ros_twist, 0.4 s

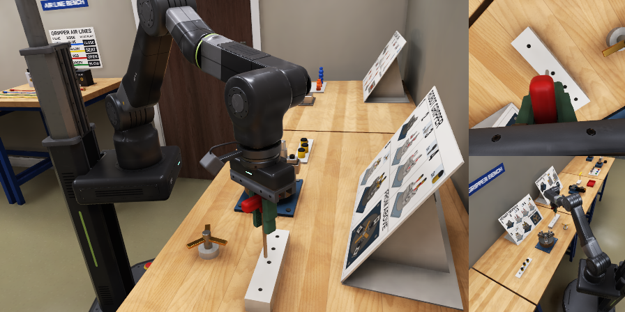R 460 -547 135, 1 1 -100, -64 77 0, 17. Base. Camera 459 -1055 495, -7 91 -41, 100 4 -8

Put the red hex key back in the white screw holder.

twist: {linear: {x: -0.030, y: -0.112, z: -0.052}, angular: {x: -0.01, y: 0.01, z: 1.34}}
gripper: {position: 0.000}
cmd_vel: {linear: {x: 0.000, y: 0.000}, angular: {z: 0.000}}
